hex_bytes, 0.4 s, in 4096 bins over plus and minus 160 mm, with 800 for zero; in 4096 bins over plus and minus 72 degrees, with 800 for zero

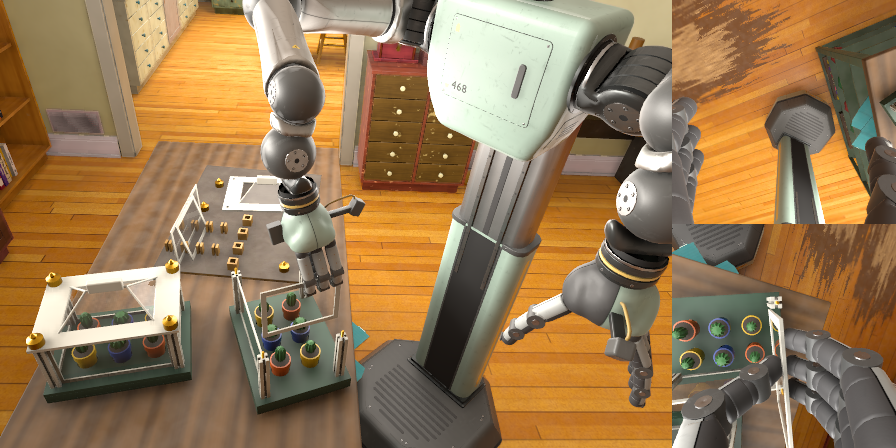R 8 560 565, 22 97 -9, 37 -17 -91, 0, tips 0 -9 144, 23 7 146, 0 7 146, -23 6 146. L 322 470 363, 1 100 0, -91 0 41, 126, tips 0 76 145, 23 -74 147, 0 -74 147, -23 -74 147. Base. Camera 847, 4 61 79, 100 -6 0

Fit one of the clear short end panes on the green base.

7F786A8F68007F382FFFF8008008008007F37F68008008008008008007FE8047FE800800800000800800800800800800800800800800800800800800800
